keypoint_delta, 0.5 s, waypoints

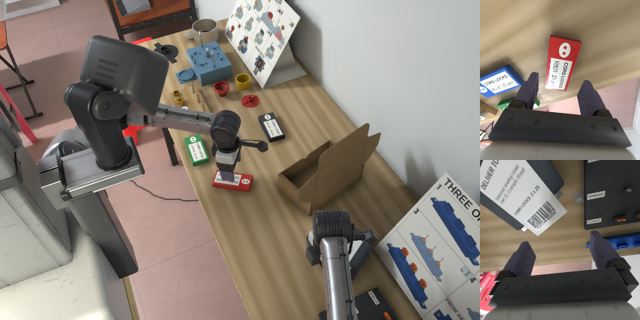R 141 992 496, 0 100 0, 38 0 -93, 94. L -95 1035 850, 0 100 0, -24 0 -97, 68. Base. Camera 1116, -5 76 65, 100 7 0

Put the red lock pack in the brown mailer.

R500500500 L500562500499500500500500500 B500500500
